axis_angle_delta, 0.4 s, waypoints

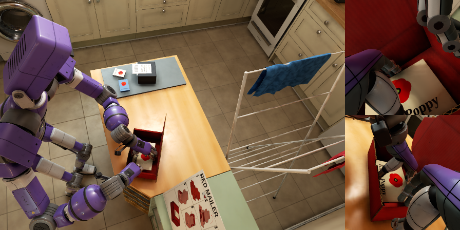R 465 -125 886, -2 10 -100, 52 85 8, 31, tips 15 24 124, 21 70 125, 4 69 124, -12 71 122. L 504 -7 817, 2 -3 -100, -100 -1 -2, 96, tips 15 12 123, 21 -105 124, 4 -104 125, -13 -104 122. Base. Camera 580 -431 1986, 3 51 -86, 99 12 11

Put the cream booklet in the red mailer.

right position: -0.1 -0.1 -0.3; rotation: -0.54 0.84 0.09 0.6; gripper: 3.2; thumb: 0.0 0.0 0.0; index: 0.0 0.0 0.0; middle: -0.1 0.3 0.2; ring: 0.0 0.1 0.0
left position: 0.0 0.0 0.4; rotation: 0.67 0.74 -0.06 0.1; thumb: 0.0 0.2 0.0; index: 0.0 -0.2 -0.1; middle: 0.0 -0.2 0.0; ring: 0.0 -0.3 0.0
base: 0.0 0.0 0.0
